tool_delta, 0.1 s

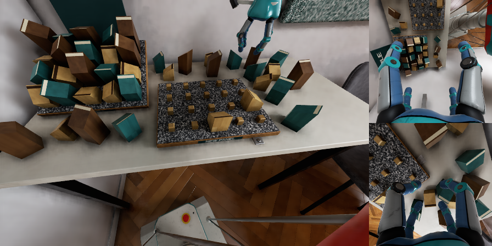R 222 153 464, 0 100 0, 96 0 27, 52, tips 0 -33 123, 33 0 123, 0 33 123, -33 0 123. L -158 -233 261, 0 100 0, 76 0 -65, 126, tips 0 73 123, 73 0 123, 0 -73 123, -73 0 123. Base. Head -23 50. Camera 282, 0 77 64, 100 0 0

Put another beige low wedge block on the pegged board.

R500500500500500500499t500500500i500500500m500499500r500500500 L500500500500500500500 B500495561 E501500
